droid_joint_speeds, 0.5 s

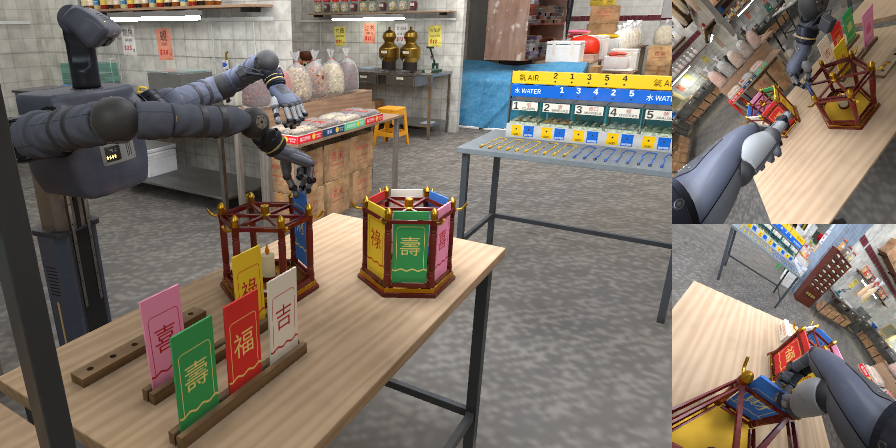R joints 103 13 -104 76 93 -43 16, 620 78 248, 5 4 -100, 64 77 6, 0, tips 14 39 125, 23 54 125, 5 53 125, -10 43 56, -22 42 51. L joints 141 82 -118 116 103 -70 3, 455 333 352, 0 0 -100, -86 51 0, 0, tips 64 -96 80, 22 -63 93, 5 -64 98, -12 -60 93, -30 -54 80. Torso joints 728. Base. Camera 1205 -1152 652, -34 87 -34, 93 36 -1

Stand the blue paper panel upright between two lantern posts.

[-0.02, -0.02, 0.01, -0.04, 0.02, -0.02, -0.03, 1.00, 0.000, 0.000, 0.000, 0.000, 0.000, 0.000, 0.000, 0.000, 0.000, 0.000, 0.000, 0.000, 0.000, 0.000, 0.000, 0.00, 0.00, 0.00, 0.00, 0.00, 0.00, 0.00, 1.00, 0.000, 0.000, 0.000, 0.000, 0.000, 0.000, 0.000, 0.000, 0.000, 0.000, 0.000, 0.000, 0.000, 0.000, 0.000, 0.000, 0.000, 0.000, 0.000]
